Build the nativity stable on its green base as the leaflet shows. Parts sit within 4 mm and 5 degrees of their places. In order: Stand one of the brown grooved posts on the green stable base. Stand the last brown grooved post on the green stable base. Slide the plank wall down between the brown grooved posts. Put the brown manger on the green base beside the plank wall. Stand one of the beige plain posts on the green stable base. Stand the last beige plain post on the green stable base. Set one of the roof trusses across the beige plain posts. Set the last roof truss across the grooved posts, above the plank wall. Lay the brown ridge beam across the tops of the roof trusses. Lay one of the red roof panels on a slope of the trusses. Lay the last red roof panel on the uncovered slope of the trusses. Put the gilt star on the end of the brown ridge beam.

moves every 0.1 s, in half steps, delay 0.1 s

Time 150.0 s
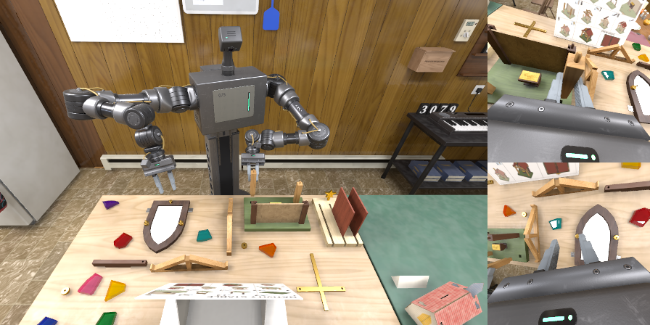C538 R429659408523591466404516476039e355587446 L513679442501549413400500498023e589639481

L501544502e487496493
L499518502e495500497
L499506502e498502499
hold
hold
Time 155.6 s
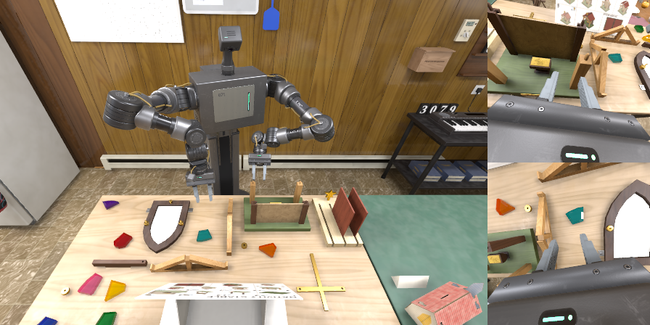C538 R467680413508595470401506490043e418581416 L526684453492551415401508514039e600621483

R584552510504508507500e619536490 L608472500514512487500e602436583
R575554507505508505500e606542497 L616466508516506486500e607438605
R559550505505508505500 L626466517520502487500e599424617
R537534502 L629462522522498489500e581404615
R515518500 L625462527523494492500
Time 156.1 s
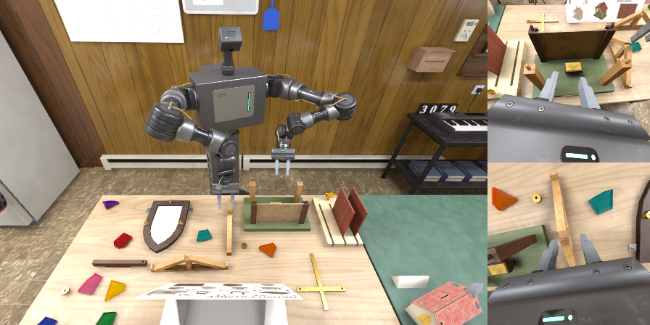C538 R486693415501597474400500497043e441590416 L554676454492563423404516522039e624604508

R501506498 L622458532525490492500
L618458538526486495500
L621460544528480497500
L622460549529476499500
R502500501 L616460556530474504500
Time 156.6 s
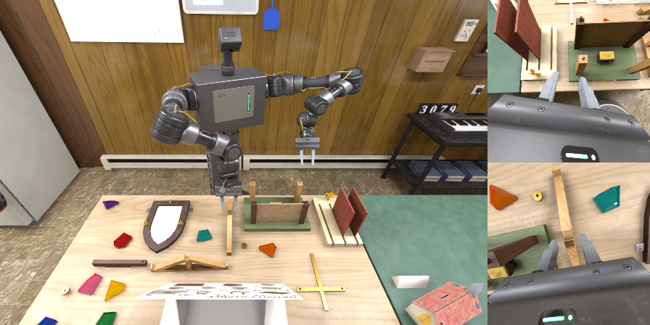C538 R487695415501597474400500497043e441591415 L584666463503578437402515515039e634587537

L607460564529472508500
L599460572528470510500e507482597
L582472573523474508500e505494584
L564488569515482506500e504512578
L541506554509490504500
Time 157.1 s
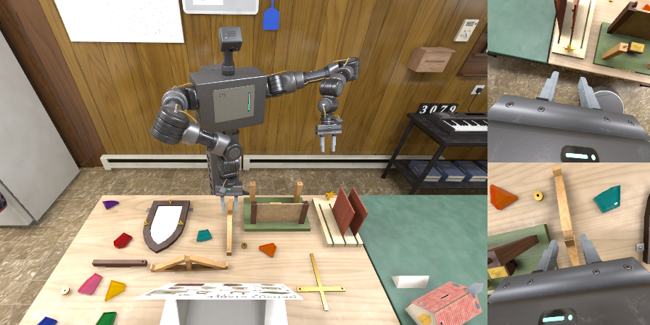C538 R487695415501596474400500497043e441591415 L608657480508590456400507496039e636585561

L522512533
L509510515502498499500
hold
hold
hold
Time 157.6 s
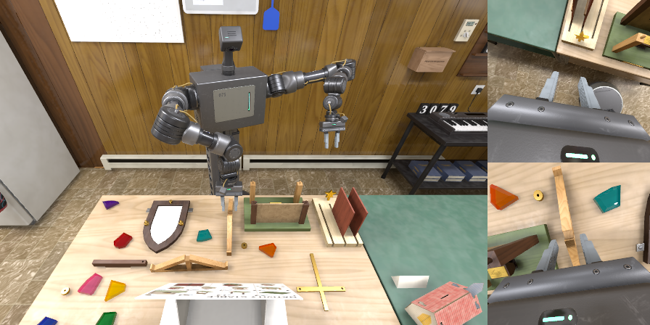C538 R487695415501597474400500497043e441591415 L612659486508591459400506493039e636588565

hold
L502500501
R500504500
R499508498500502500500
R499510496
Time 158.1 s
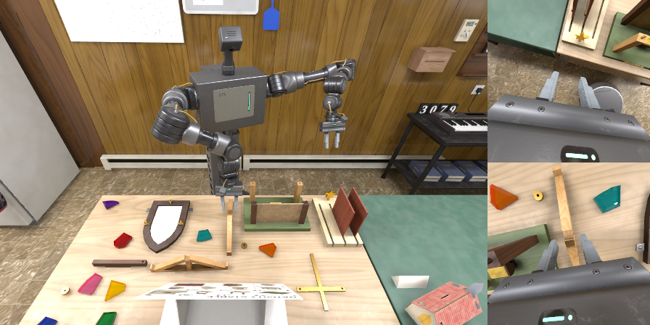C538 R487695415501596474400500497043e441592415 L612659486509591459400506493039e636588565

R501510496
R501510496
R501510498
R499510498
R499510498
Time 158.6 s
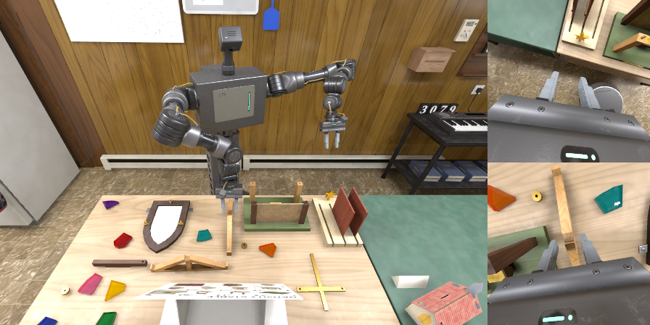C538 R487698414501596474400500498043e442593415 L612659486509591459400506493039e636588565

R499510498
R501510498
R501512496
R501512496
R499510498
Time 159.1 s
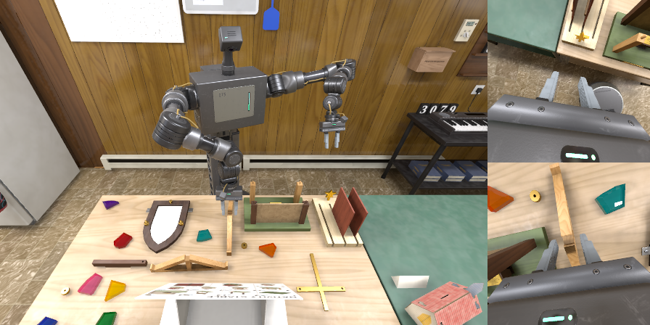C538 R487701413501597474400500498043e442596415 L612659486509591459400506493039e636588565

R499510498
R499510498500502500500
R501512496
R501510496
R501510498
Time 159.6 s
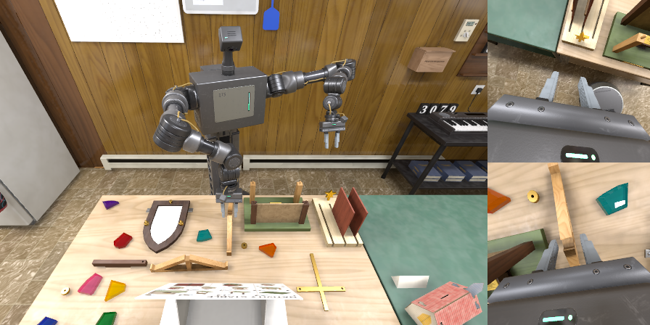C538 R487703412500597474400500499043e442598415 L612659486509591459400506493039e636588565

R499510498
R499512498
R501508498
R501506498
hold
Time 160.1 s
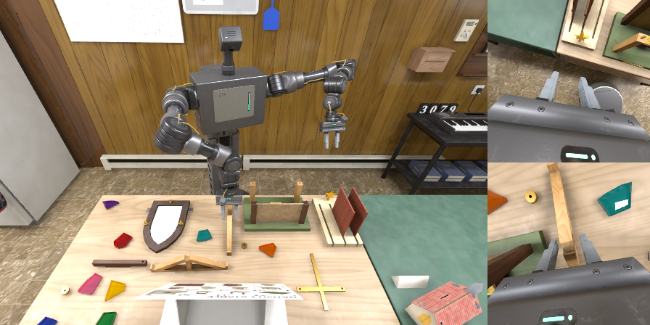C538 R487706412500597474400500499043e442600414 L612659486509591459400506493039e636588565

hold
hold
R499500502500500500460
R500500500500500500460
R500500500500500500460
R500500500500500500470
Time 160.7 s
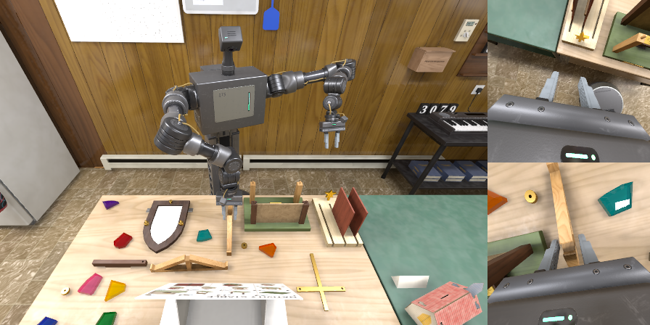C538 R487706412500597474400500499030e442600414 L612659486509591459400506493039e636588565

hold
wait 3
R500482500
R500460500500498500500
R504432501500492500500e492440506
R507414506502486501500
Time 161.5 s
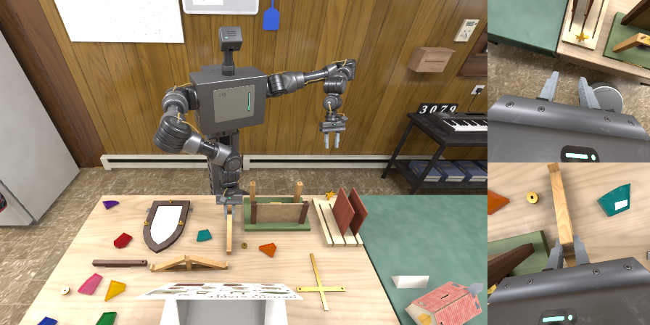C538 R487701411501597474400500498020e441595415 L612659486509591460400506493039e636588565

R516394510502474501500
R525382515502464501500
R534376519502456501500
R539378523502450501500e484410529
R547380527502446499500e489414532
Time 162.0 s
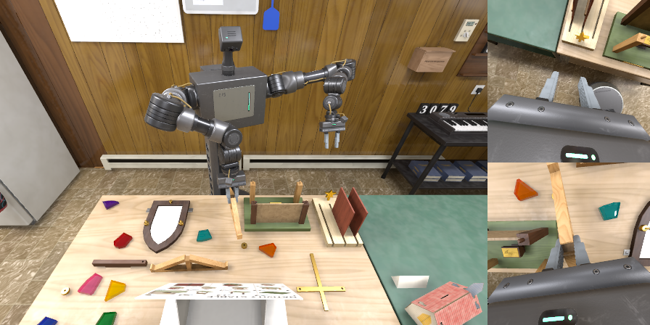C538 R493674415507597476404500471020e437574420 L612659486509591459400506493039e636588565

R553386533502444499500
R559396536502444499500
R561408537501444498500
R565420536501444498500
R566432538501444498500
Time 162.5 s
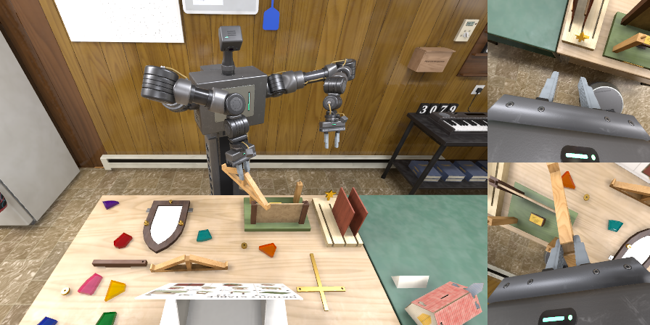C538 R505651422517597483425501434020e437561426 L612659486509591459400506493039e636588565

R566448540500444500500
R566460540499442498500e535478524
R564476538499444498500e540486521
R563488537499444498500
R562506539498448499500
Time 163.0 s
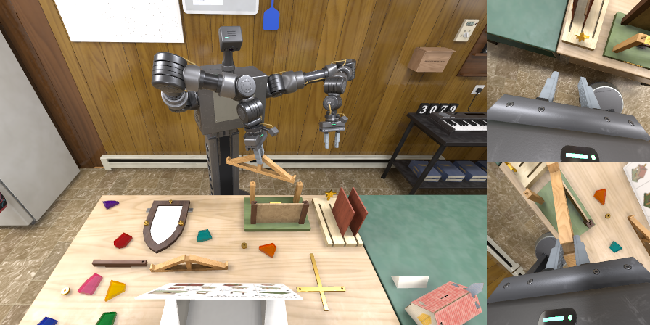C538 R522638432524597493469501405020e447554432 L612659486509591459400506493039e636588565

R564522540498452499500
R563548537498464499500
R559570534499478498500
R548588529499490498500
R536590522
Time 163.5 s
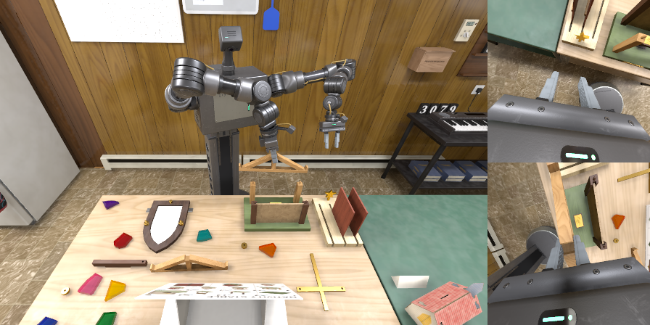C538 R536647441525597500500500400020e459560433 L612659486509591459400506493039e636588565

R520568511500500500500
R507542506
R499516502
R498506501
hold
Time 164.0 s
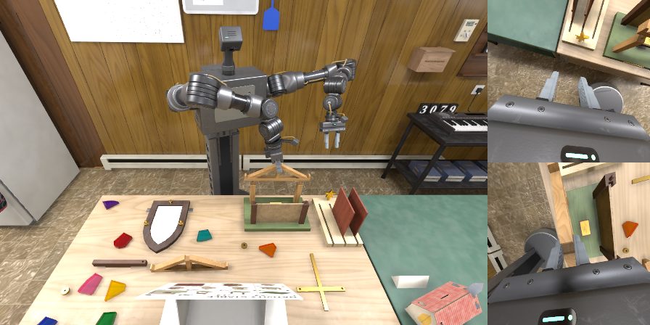C538 R541661444526597500501500400020e467570432 L612659486509591459400506493039e636588565

R500500500
hold
hold
hold
R498500499
R498504499
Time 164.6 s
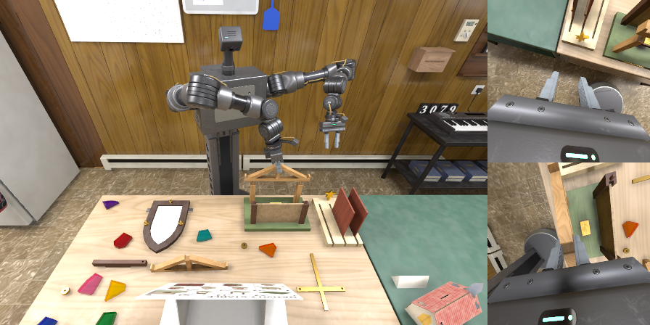C538 R542661444526597500501500400020e468570432 L612659486509591459400506493039e636588565

R498506499501498498500
R500508500
R498508499
R500508500
R500508500
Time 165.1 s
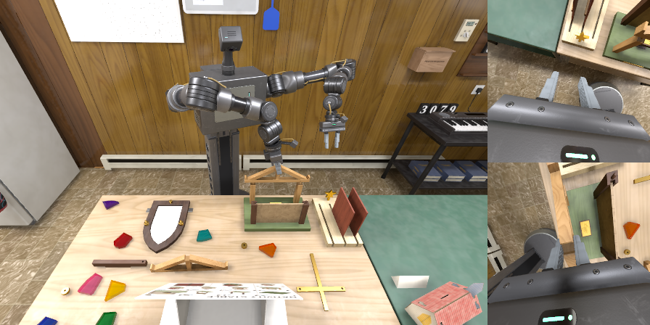C538 R541664444526596500502500400020e467571431 L612659486509591459400506493039e636588565

R500508500e503498503
R500508500
R500508500
R500508500
R498508499
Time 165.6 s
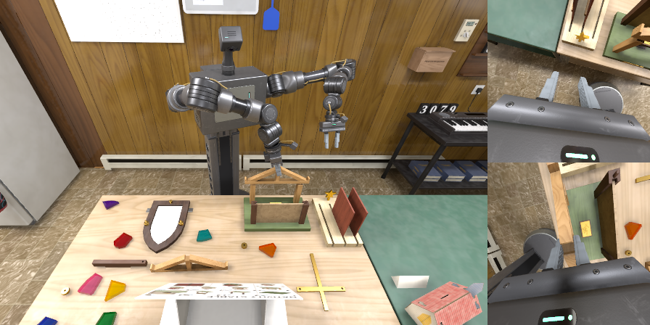C538 R541666444526596500502500400020e468572431 L612659486509591459400506493039e636588565

R498508499
R498508501
R499506502
R499504502
hold
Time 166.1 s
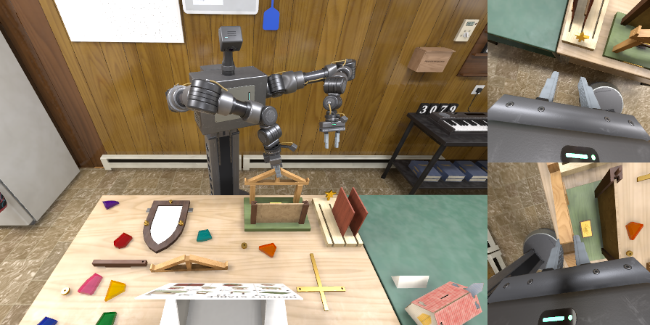C538 R541667444526596500502500400020e468573431 L612659486509591459400506493039e636588565

hold
R500500500
hold
hold
hold
R500500500500500500515
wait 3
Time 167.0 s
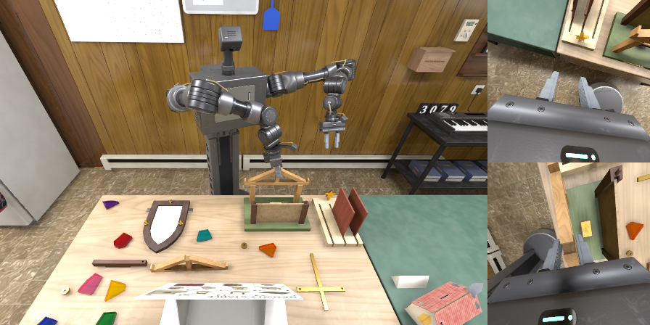C538 R541667444526596500502500400035e468573431 L612659486509591459400506493039e636588565

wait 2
R494484498500500500508
R488468499
R482448497
R478440498
R466440489
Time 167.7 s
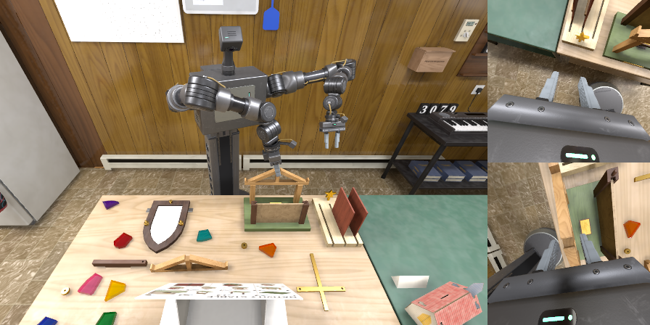C538 R539661443526596500502500400043e464567431 L612659486509591459400506493039e636588565

R450450476501500498500
R428470458
R410488441501498496500
R400504426e393502467
R397512419e390508471
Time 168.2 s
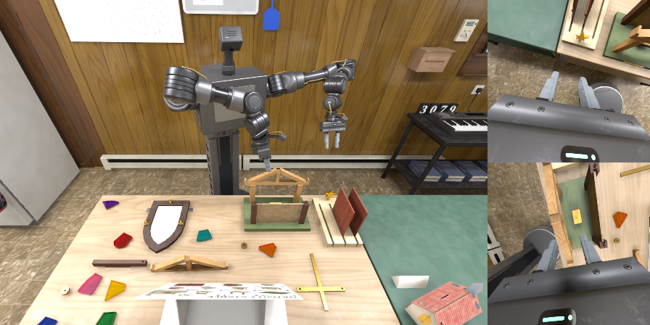C538 R524652435528596501503500400043e443563425 L612659486508591459400506493039e636588565

R400520418501500498500e395516476
R400526418
R402528416501500498500
R403530412
R403534412499498498500
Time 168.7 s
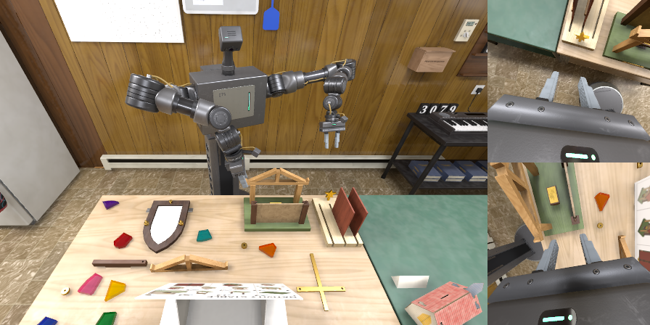C538 R499658414530595501503500400043e418570421 L612659486509591459400506493039e636588565

R405536413499498498500
R407538413
R409540414501500498500e437550496
R411546414e443556495
R412550412499500498500e452560495
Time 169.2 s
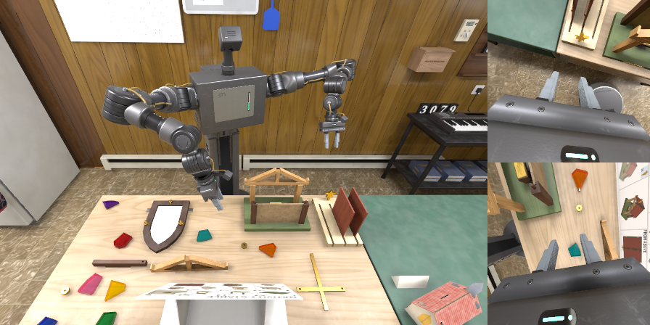C538 R478666395532595502504500400043e403578420 L612659486509591459400506493039e636588565

R413554413
R415556415499500498500
R421562417e494556490
R428570421e506564487
R441578433500500500500e516558486
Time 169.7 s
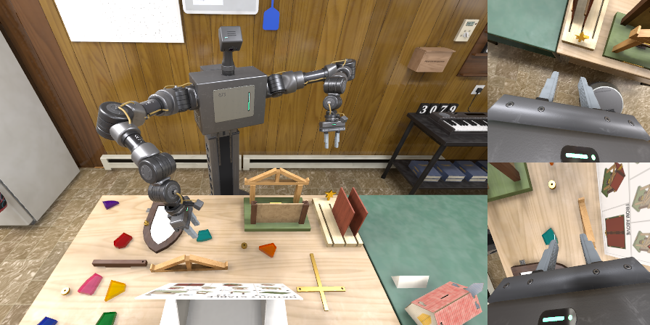C538 R456681372534594502505500400043e396594417 L612659486509591459400506493039e636588565

R457576445e524554486
R476558465e524542488
R490536483e516530494
R500514494498500499500e505510497
R500508500
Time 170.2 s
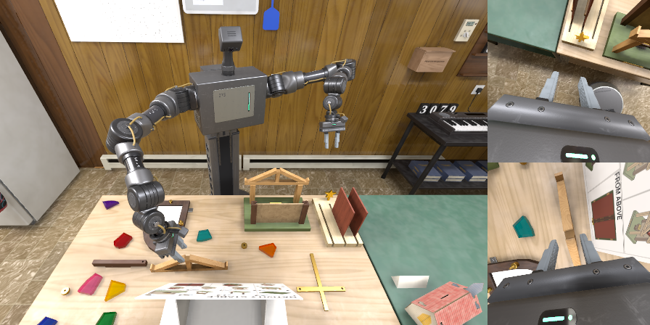C538 R448695362534594502505500400043e401604415 L612659486509591459400506493039e636588565

hold
hold
hold
R502500501
R504502501
R504506501
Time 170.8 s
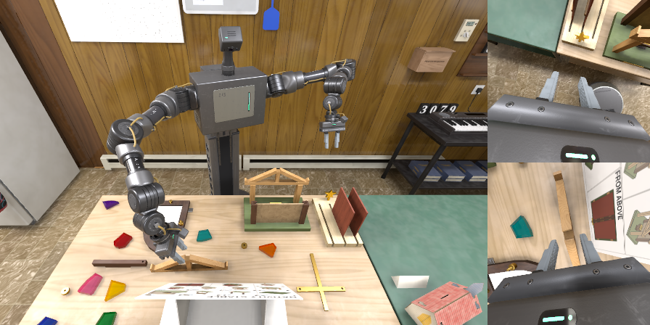C538 R448696362534594501505500400043e401604415 L612659486509591459400506493039e636588565

R504508499
R502508499
R504508499
R502508501
R504510501
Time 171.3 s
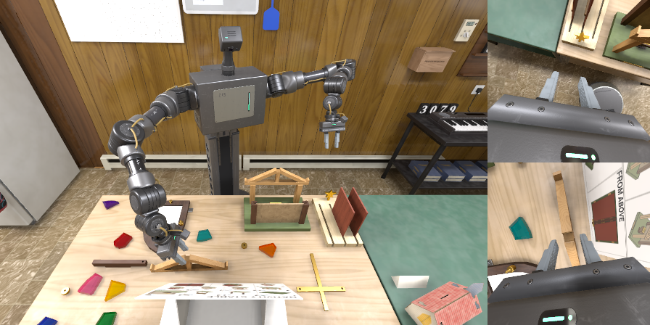C538 R449697362534594501505500400043e402605415 L612659486509591459400506493039e636588565

R504510501
R504512499
R504510499
R504510499
R504510501
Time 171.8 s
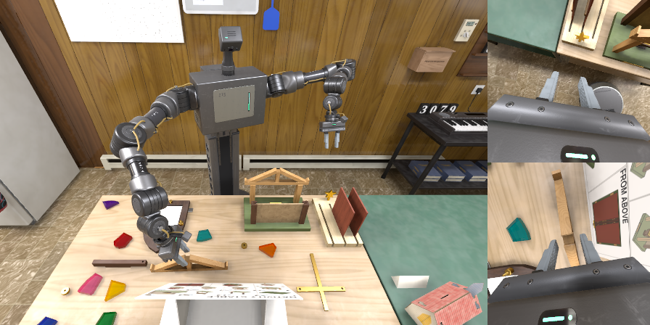C538 R450700362534594501505500400043e403607415 L612659486509591459400506493039e636588565

R504512501
R504512501
R504510501
R504510501
R504510501
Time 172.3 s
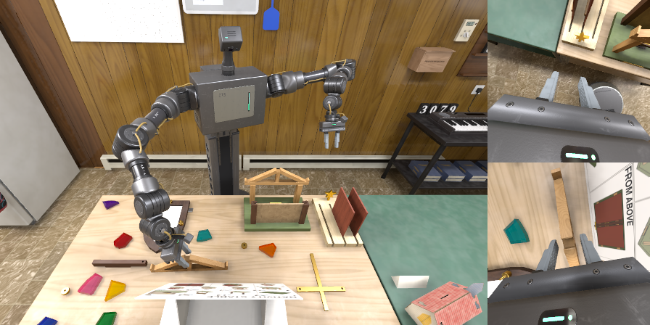C538 R451703362534594502505500400043e404608414 L612659486509591459400506493039e636588565

R504510499
R502510499
R502510501
R502508501
R502504501
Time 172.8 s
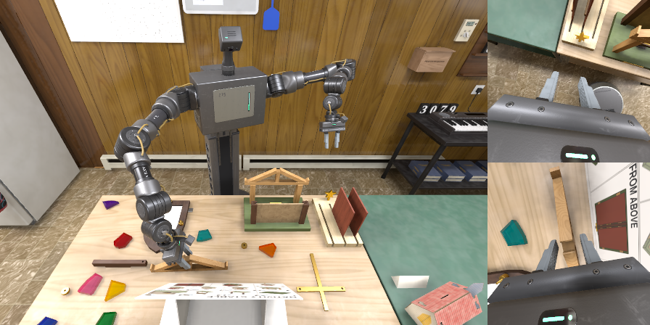C538 R452706362534594501505500400043e405611414 L612659486509591459400506493039e636588565

hold
hold
hold
R500500500500500500460
R500500500500500500460
R500500500500500500460
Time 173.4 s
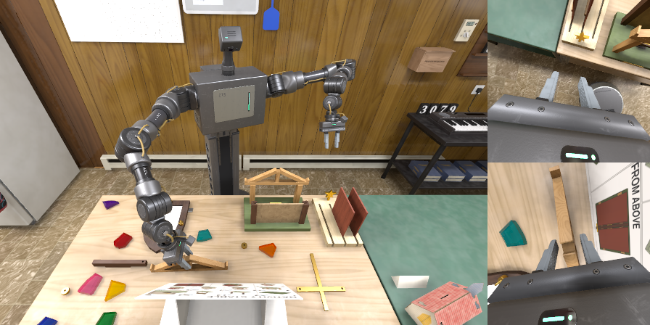C538 R452706362534594501505500400036e406611414 L612659486509591459400506493039e636588565

R500498500500500500471
hold
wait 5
R501482502
R503462505
R511440511
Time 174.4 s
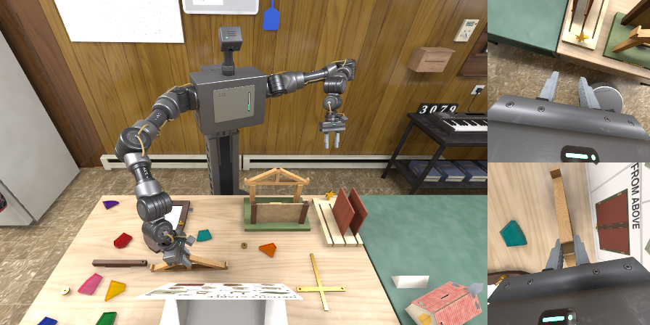C538 R452705362534594502505500400020e405610414 L612659486509591460400506493039e636588565

R522430520
R542424536
R561424551502500501500
R579426560
R587428562
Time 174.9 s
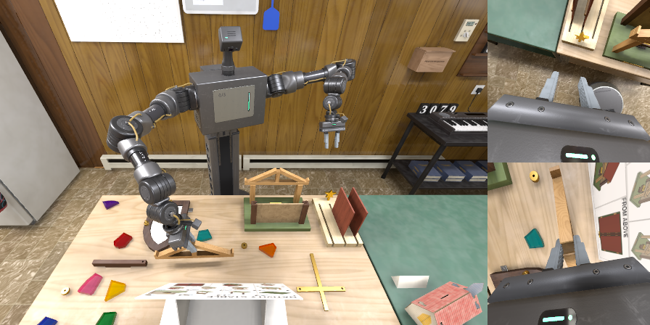C538 R461687370534594501504500400020e402597416 L612659486509591460400506493039e636588565

R595428564500502500500
R597432563
R603434563
R602440560e558460499
R606442559e570460500
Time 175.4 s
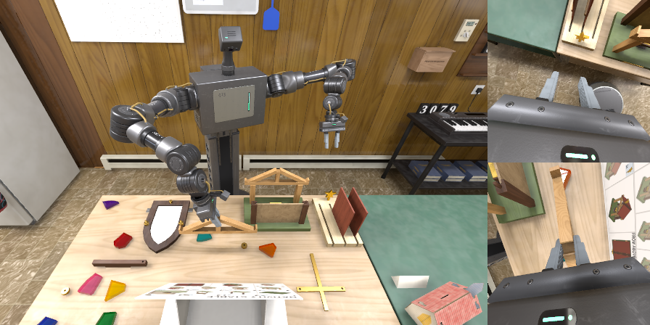C538 R485670385534594501503500400020e411587415 L612659486509591460400506493039e636588565

R607446557e576466502
R609450558501500498500e581468505
R611456558e585472508
R615462557
R616468556500502500500
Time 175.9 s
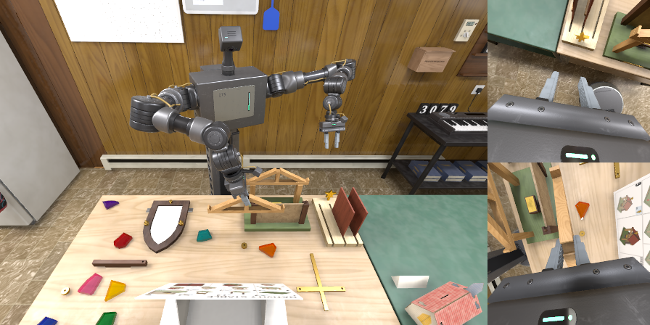C538 R509659398534594501503500400020e427581416 L612659486509591460400506493039e636588565

R615480557
R612494554
R595514546
R576530535
R542532520
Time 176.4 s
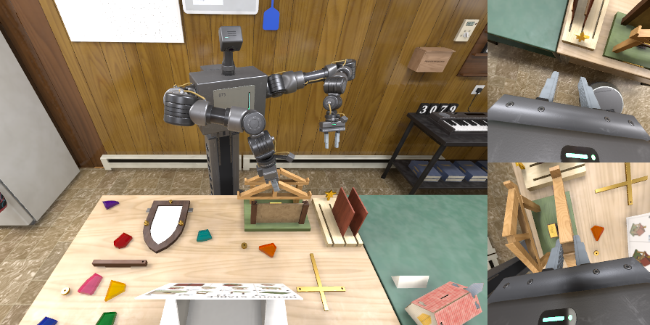C538 R536656411534594501502500400020e452579421 L612659486509591459400506493039e636588565

R520522510
R504510501
hold
hold
hold
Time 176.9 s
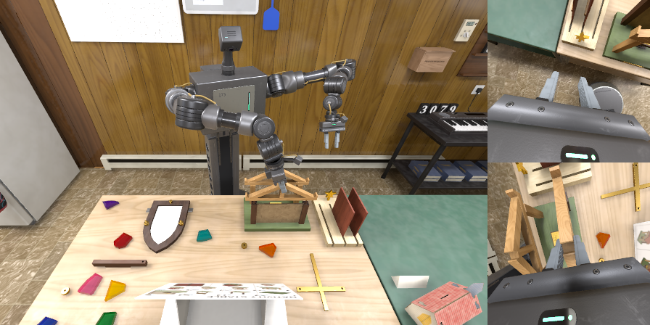C538 R542661414534594501502500400020e458583422 L612659486509591459400506493039e636588565

hold
R500502500
R500504500
R499508502
R498510501
